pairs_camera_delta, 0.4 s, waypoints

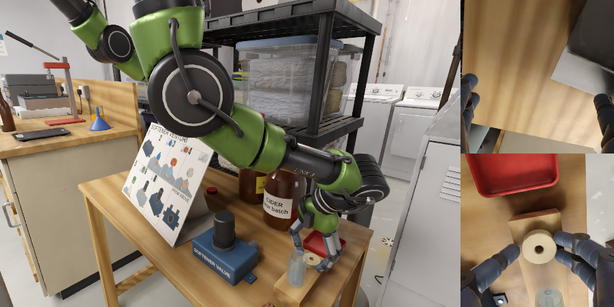R 191 243 556, -1 95 32, 67 24 -70, 38, tips 0 -28 145, 12 27 146, -12 27 146. L -226 -60 1010, -1 95 32, -54 26 -80, 126, tips 0 75 145, 12 -74 147, -12 -74 147. Base. Camera 453, 1 -95 -32

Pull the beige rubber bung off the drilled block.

R: position x=+0 y=+0 z=+0 rotation rx=+0.4 ry=-0.5 rz=+0.1 grip=-23 thumb thumb_x=+0 thumb_y=+18 thumb_z=-5 index index_x=+0 index_y=-14 index_z=-3 middle middle_x=+0 middle_y=-14 middle_z=-3 | L: position x=+1 y=+0 z=+0 rotation rx=+0.0 ry=+0.0 rz=-0.1
